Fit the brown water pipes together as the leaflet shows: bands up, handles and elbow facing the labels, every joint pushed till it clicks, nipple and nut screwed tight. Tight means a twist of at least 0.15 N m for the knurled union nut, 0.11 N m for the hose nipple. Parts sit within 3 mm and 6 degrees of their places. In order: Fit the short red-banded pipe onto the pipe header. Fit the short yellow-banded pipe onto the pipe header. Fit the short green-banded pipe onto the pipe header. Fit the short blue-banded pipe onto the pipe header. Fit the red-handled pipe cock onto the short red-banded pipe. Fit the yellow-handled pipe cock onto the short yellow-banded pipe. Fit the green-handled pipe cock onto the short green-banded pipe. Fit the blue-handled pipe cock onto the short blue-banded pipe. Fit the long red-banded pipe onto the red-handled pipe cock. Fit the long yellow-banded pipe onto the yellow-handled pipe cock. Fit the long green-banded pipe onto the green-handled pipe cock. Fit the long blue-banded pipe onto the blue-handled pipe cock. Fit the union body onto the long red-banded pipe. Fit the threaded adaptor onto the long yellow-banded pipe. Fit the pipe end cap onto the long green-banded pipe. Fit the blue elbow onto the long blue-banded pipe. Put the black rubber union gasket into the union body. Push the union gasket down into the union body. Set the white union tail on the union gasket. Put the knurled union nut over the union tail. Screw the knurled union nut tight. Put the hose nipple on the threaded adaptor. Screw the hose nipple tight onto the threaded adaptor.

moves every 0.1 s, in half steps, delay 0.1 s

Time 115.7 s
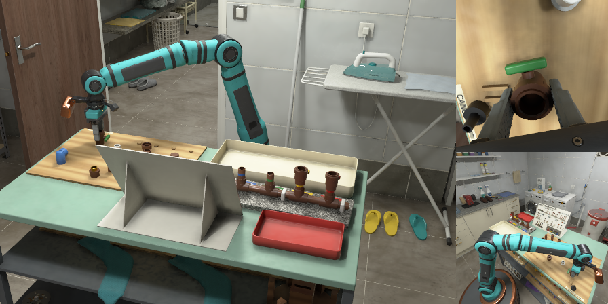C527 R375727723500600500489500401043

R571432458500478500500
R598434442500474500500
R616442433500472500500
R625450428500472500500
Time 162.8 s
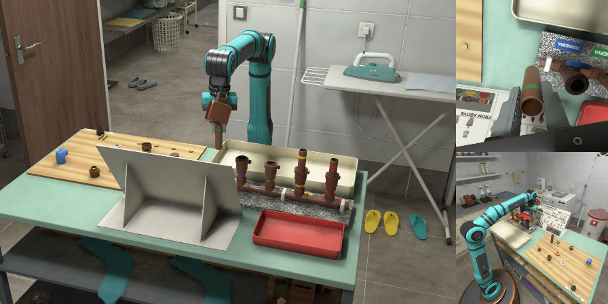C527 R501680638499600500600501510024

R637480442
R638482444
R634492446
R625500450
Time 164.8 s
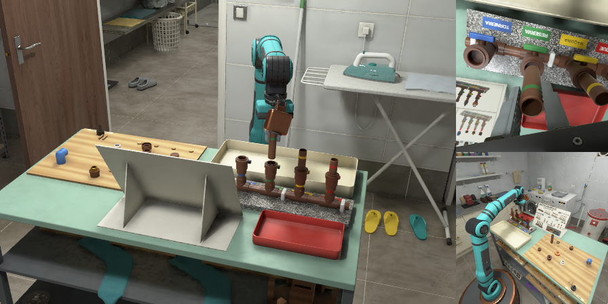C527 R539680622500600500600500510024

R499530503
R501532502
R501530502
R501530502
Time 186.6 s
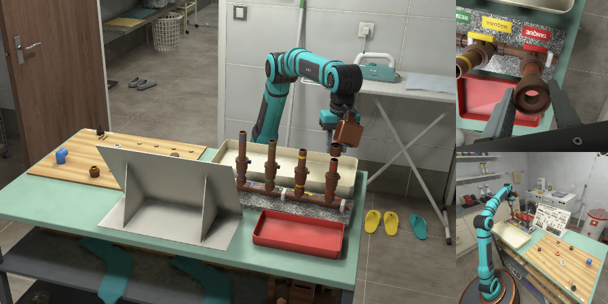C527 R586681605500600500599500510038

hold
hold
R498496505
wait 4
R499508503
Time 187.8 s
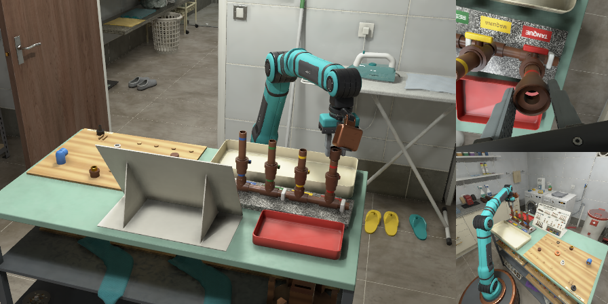C527 R586685606500600500599500510038

R501530502
R502530504
R502528504
R499524503
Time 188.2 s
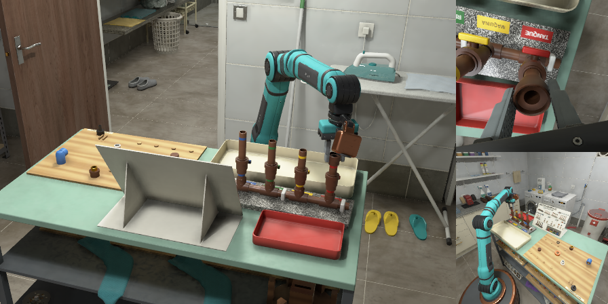C527 R586689606500600500599500510038

R501520502
R501508502
R501494502
R499492503
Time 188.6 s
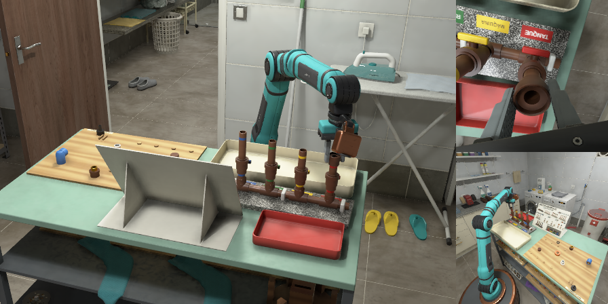C527 R586689606500600500599500510038

hold
R500492504
hold
hold
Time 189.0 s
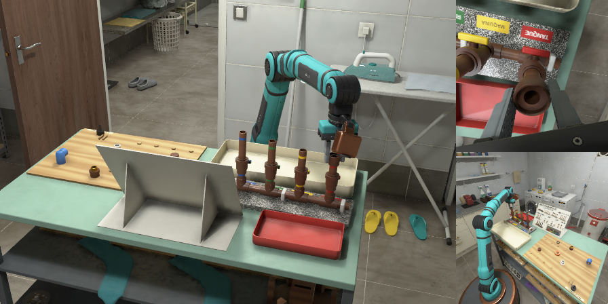C527 R586689605500600500599500510038

R500496504
hold
hold
hold
R499496503500500500500
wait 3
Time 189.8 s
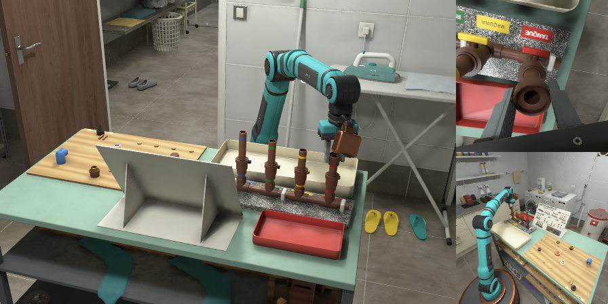C527 R586689606500600500599500510038

R502496504500500500516
hold
hold
R499498503
R499494503
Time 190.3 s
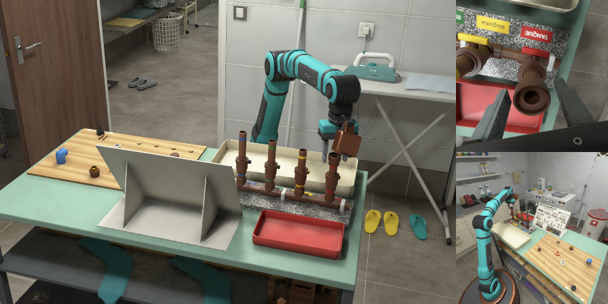C527 R586689606500600500599500510054

R499476503
R498450505
R487420514
R468404530
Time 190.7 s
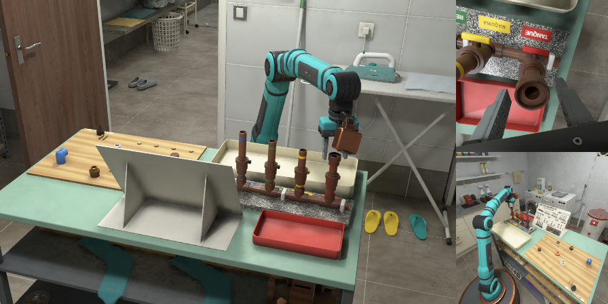C527 R585683606500600500599500510054

R439412552
R413436575500500500497
R395466589
R385486596498500501496
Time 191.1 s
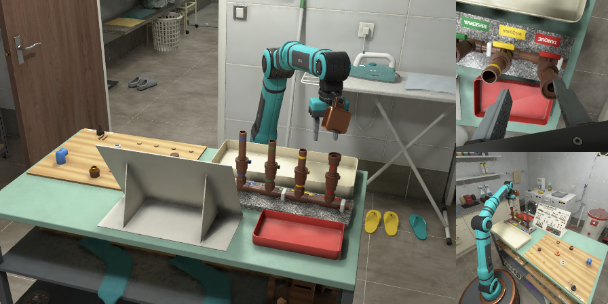C527 R574672615500600500599500510051

R384500597
R383506595501500502496
R379510593501500502500
R375514585501500502495
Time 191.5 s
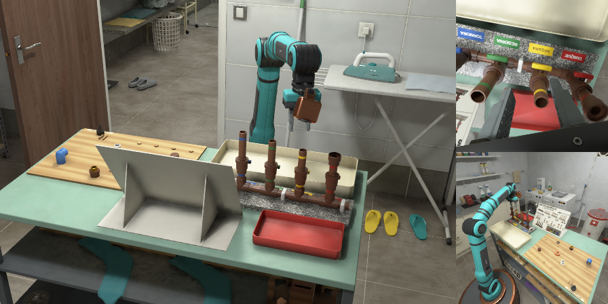C527 R555673630500600500599500510043

R372520578
R368522571500500500496
R365526561
R362528556
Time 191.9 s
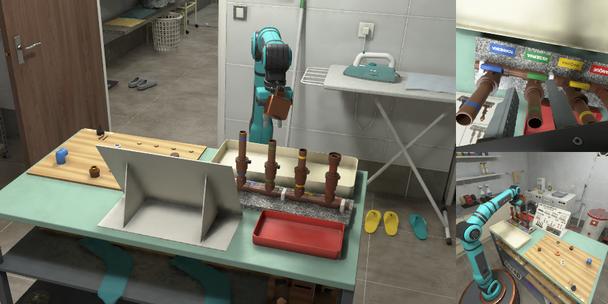C527 R534677641501600500599499510034

R361532550
R360534544
R358536538
R357536534
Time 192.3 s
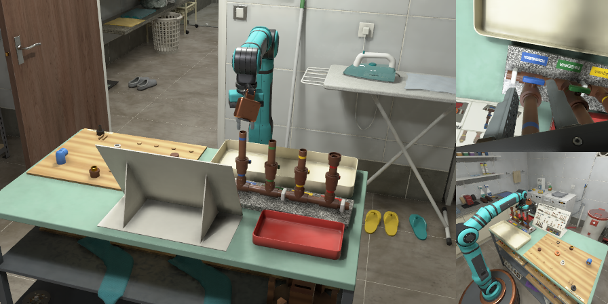C527 R512683648501600500599499510034

R357538529499500503500
R356540526
R355542521
R355542520
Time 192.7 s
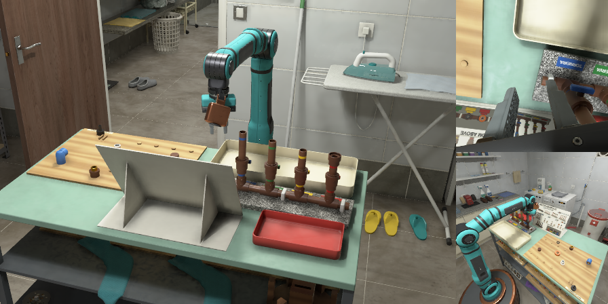C527 R489689652501600500599499510034

R355542517
R355542517
R354540515
R353540516
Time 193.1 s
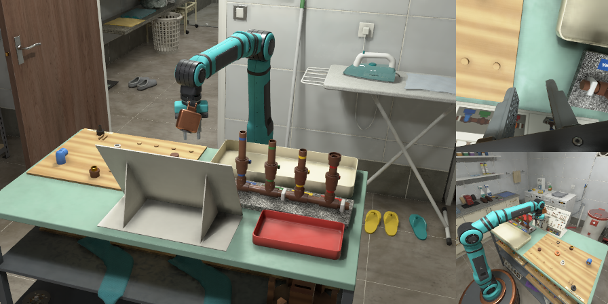C527 R466696654501600500599499510034

R352538514
R352538514
R354536513
R354536511
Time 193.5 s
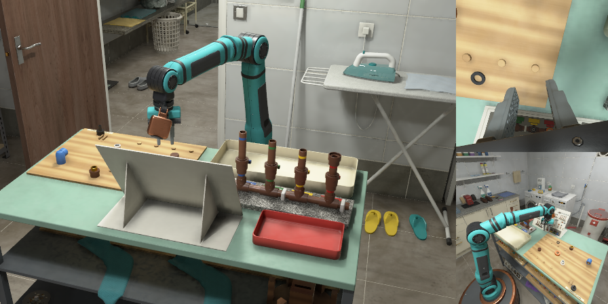C527 R443702656501600500599500510034

R353536509
R353536509
R353534507
R353534507
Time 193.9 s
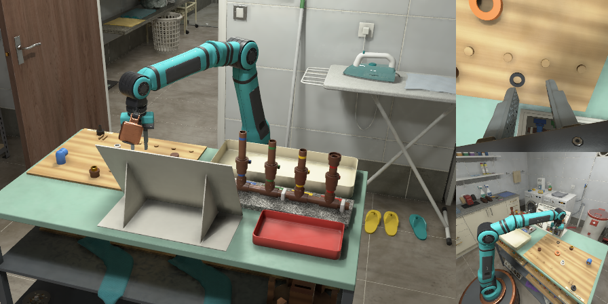C527 R420708658500600500599500510034

R352532505
R354534506
R361538507
R377542506
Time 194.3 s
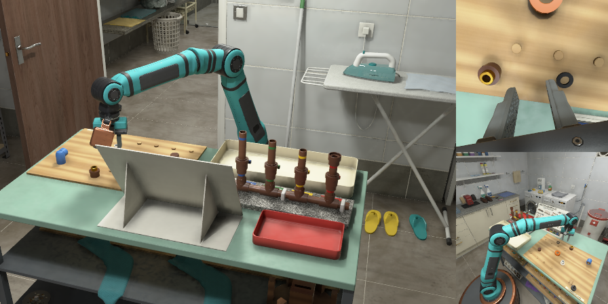C527 R396714658500600500599500510034

R408542505
R438538503
R470524502
hold
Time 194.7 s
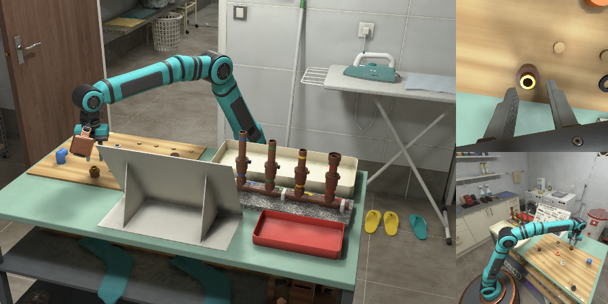C527 R384721659500600500599500510034

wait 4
R503498501
R504498498
hold
hold
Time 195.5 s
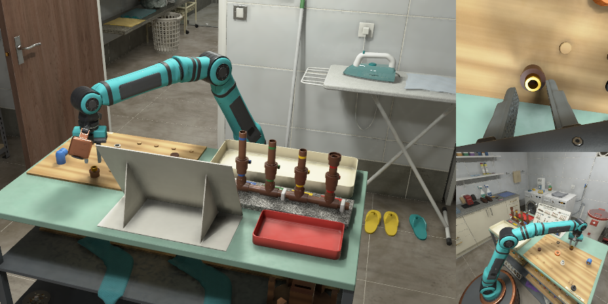C527 R383721659500600500599500510034

hold
R503500501
R503512501
R503528501
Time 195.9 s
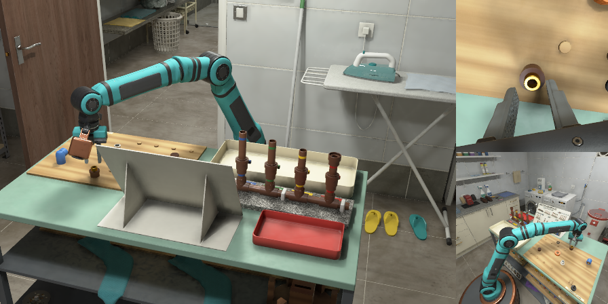C527 R383722658500600500599500510034

R503538501
R503540501
R501528502
hold
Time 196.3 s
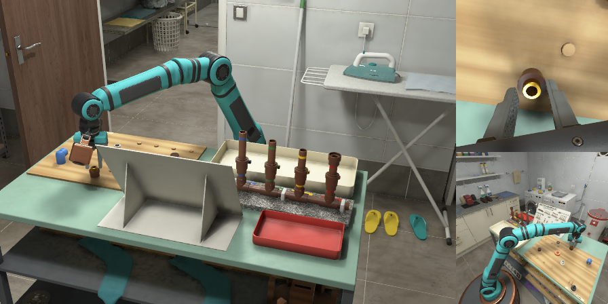C527 R384728658500600500599500510034

hold
R503498501500500500465
hold
hold
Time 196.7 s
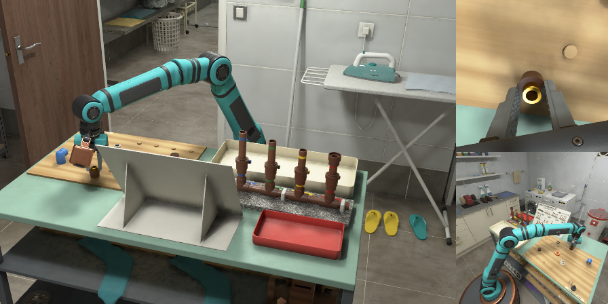C527 R384729658500600500599500510022

hold
R501494502
R505478502
R514458502
R543436505
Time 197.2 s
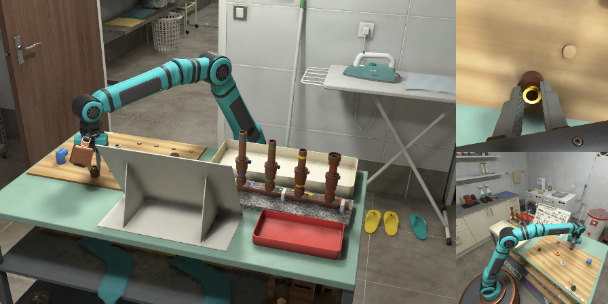C527 R384727658500600500599500510021

R576424508
R609424511
R629430509
R641438503
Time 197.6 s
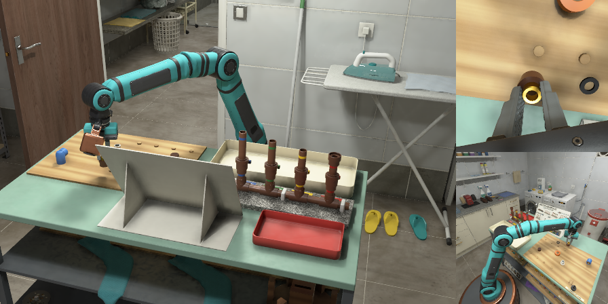C527 R398716660499600500599501510021

R644442495
R644444481
R643444471
R640444461
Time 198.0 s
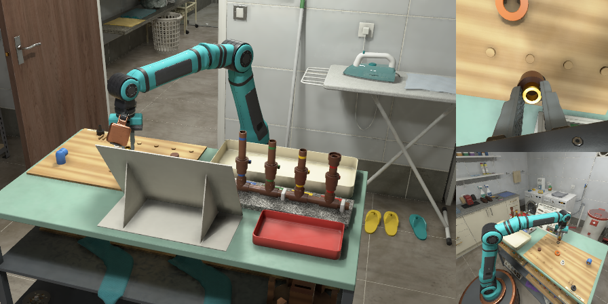C527 R421707657499600500599501510021

R639444455
R637442447
R635442443
R633442439
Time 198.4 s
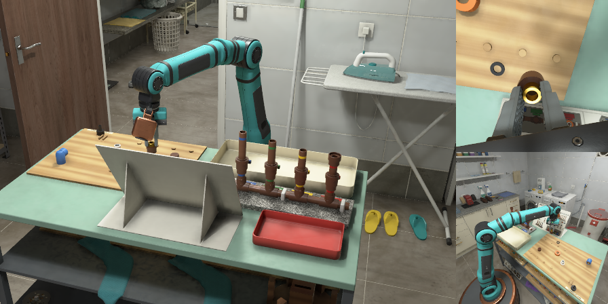C527 R443698649499600500599501510021

R632444438
R631444436
R630442434
R629444435
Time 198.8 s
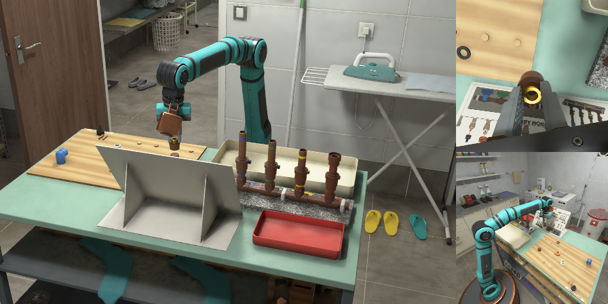C527 R463690639499600500599501510021

R628444433
R630446434
R631448436
R635450439
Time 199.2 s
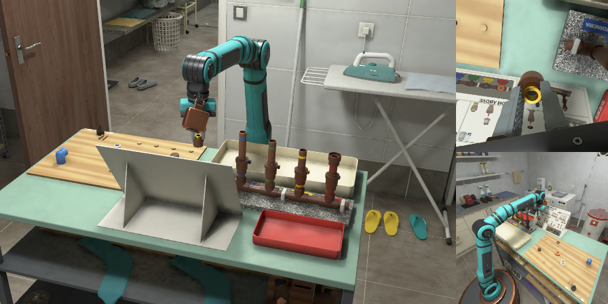C527 R484681628499600500599501510021

R635452443
R639452447
R640454452
R644460456
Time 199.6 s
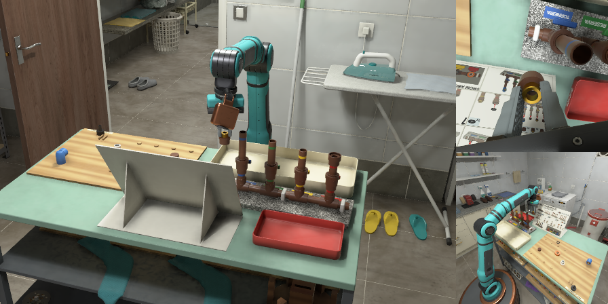C527 R506674619499600500599501510021

R645464462
R648470472
R650476480
R653484490
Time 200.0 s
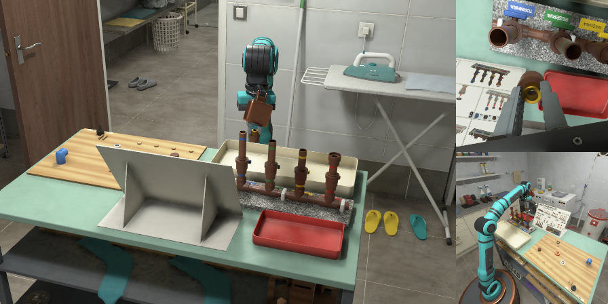C527 R529669614499600500599501510021

R653492499
R649500505
R639510506
R607520507
